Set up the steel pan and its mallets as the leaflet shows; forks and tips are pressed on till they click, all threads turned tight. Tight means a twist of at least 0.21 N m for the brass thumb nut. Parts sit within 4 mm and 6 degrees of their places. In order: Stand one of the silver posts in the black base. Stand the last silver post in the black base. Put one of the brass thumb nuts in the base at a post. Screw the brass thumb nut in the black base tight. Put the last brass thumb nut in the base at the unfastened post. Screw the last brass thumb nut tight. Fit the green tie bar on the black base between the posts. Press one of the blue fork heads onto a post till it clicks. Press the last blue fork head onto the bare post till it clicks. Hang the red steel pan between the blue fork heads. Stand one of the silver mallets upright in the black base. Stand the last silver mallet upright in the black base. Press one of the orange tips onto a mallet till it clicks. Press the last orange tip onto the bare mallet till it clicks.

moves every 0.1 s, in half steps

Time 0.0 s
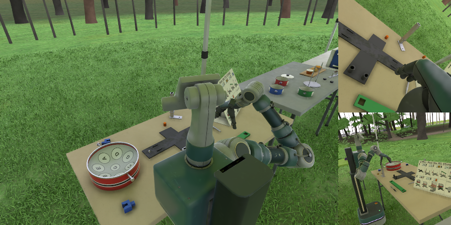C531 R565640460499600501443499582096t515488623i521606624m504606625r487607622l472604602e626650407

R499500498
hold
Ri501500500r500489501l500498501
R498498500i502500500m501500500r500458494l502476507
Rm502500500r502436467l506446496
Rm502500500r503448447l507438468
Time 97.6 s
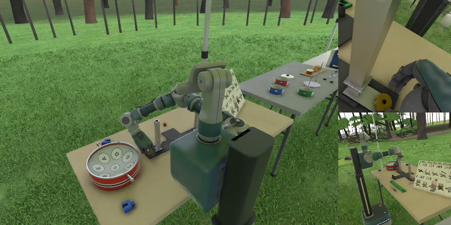C531 R468695471515598514564501423037t509519624i523570625m506571625r490540566l479539560e515617483

R536502530t507504500
R514502541t509508500
R482500545t506509500e480514489
R461500517t501502500e462516478
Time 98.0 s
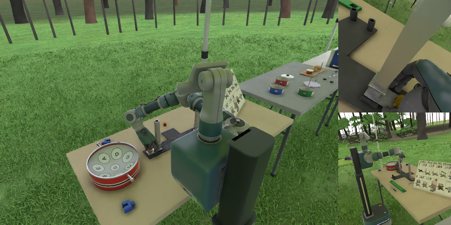C531 R471696479515598513563501422034t517523624i523571625m506571625r490540566l479539560e518618485

R455500480t499500500e459510473
R452500461e460510471
R454500460m498491498e462508472
R488500456t499499500m499492498
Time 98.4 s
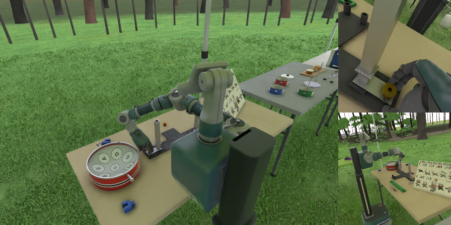C531 R462696474516598513563500423038t516523624i525578626m506572625r490540566l479539560e509620479

R527500457i499491499m500498500
R546498483i500497500
R540498512m500502501
R537498526i500501500m500501500
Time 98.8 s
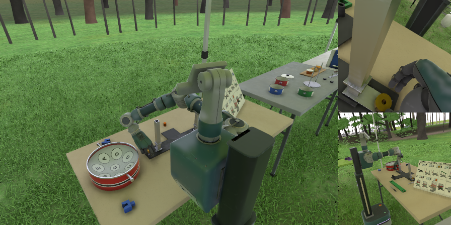C531 R468696470515598514564501423038t509518624i524570625m506571625r490540566l479539560e515618483

R536500530t507505500e527492515
R514500541t509509500e503500503
R482500545t506509499
R461500517t501502500
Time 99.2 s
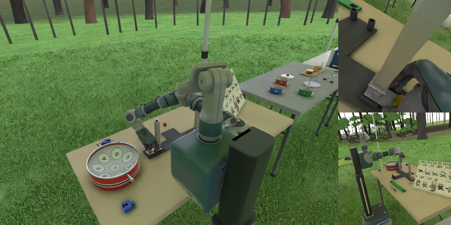C531 R471696479515598513563501422033t517523624i524571625m506571625r490540566l479539560e517618485

R455502480t498499500
R452500461
R456500460m499491498e459510473
R488500458m499492498e490490491
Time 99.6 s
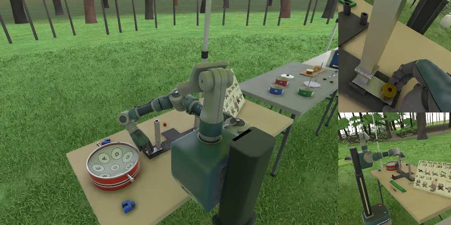C531 R463696474516598513563500423038t515523624i525578626m506572625r490540566l479539560e510621480

R527500459i498492499m500498500
R546498483m500501501
R540496512i500499500
R537500526i500501500m500501500
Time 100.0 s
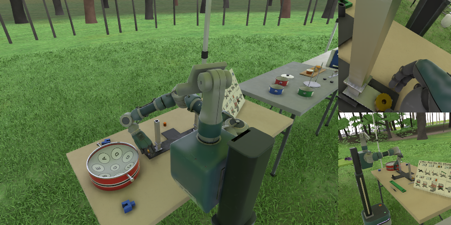C531 R468696471515598514564501423037t509518624i523570625m506571626r490540566l479539560e515617483

R536500530t507504500
R515500539t509508500
R482500545t506509499e480512489
R461502517t501502500e460516478
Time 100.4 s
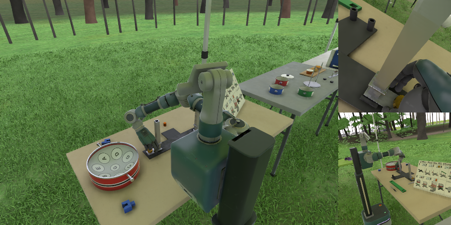C531 R471696479515598513563501422034t517523624i523571625m506571625r490540566l479539560e518618485

R455502480t498500500e459510473
R452500461e460510471
R454500460m499492498
R488502458m499492498
